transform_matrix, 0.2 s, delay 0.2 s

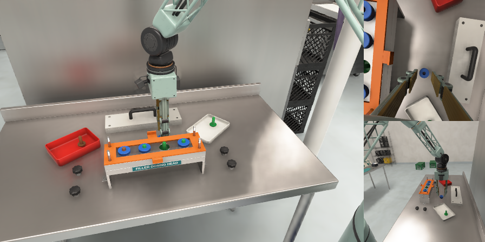R 552 -566 906, 0 0 -100, -1 -100 0, 50. Base. Camera 674 234 1505, -19 -80 -57, -97 23 1
matrix: 1.000 -0.007 -0.001 0.552 -0.007 -1.000 0.001 -0.566 -0.002 -0.001 -1.000 0.906; gripper: 0.050
base: 0.000 0.000 0.000

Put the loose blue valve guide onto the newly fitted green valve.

matrix: 1.000 -0.007 -0.001 0.551 -0.007 -1.000 0.000 -0.566 -0.001 0.000 -1.000 0.891
